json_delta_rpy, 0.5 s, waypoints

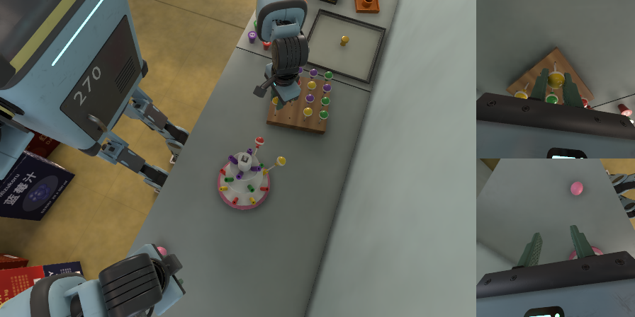R 411 -345 1009, 0 -1 -100, -87 49 0, 50. L 482 195 921, 1 -1 -100, -75 66 -1, 25. Base. Camera 532 -232 1609, -13 29 -95, 93 37 -1

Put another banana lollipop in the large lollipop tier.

{"right": {"position": {"x": -0.7, "y": 0.1, "z": 0.0}, "rotation": {"roll": 0.4, "pitch": -0.1, "yaw": -0.1}}, "left": {"position": {"x": -58.7, "y": -87.8, "z": 18.8}, "rotation": {"roll": -14.3, "pitch": -11.9, "yaw": 1.0}, "grip": 0.18}, "base": {"forward": -0.3, "left": -0.1, "turn_left": 0.0}}
